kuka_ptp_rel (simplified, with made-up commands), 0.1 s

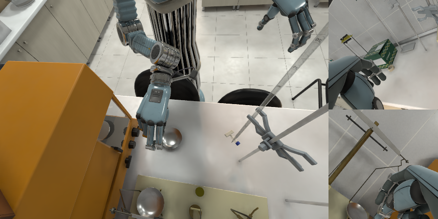R joints 10 14 3 101 -35 -66 50, 544 -400 1173, 21 -23 -95, 66 -68 31, 20, tips 16 70 126, 25 107 127, 6 107 127, -9 62 71, -21 61 62. L joints 74 60 -92 127 23 -73 103, 490 110 1222, 0 0 -100, -100 0 0, 108, tips 16 -23 126, 25 -155 127, 7 -155 127, -11 -156 122, -28 -156 103. Torso joints 708. Camera 713 -407 1651, -45 13 -89, 53 84 -14

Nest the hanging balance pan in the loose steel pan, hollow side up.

R: PTP_REL {A1 0.85, A2 0.45, A3 0.30, A4 -4.21, A5 -5.09, A6 4.45, A7 4.80}
R: GRIP(23.5)
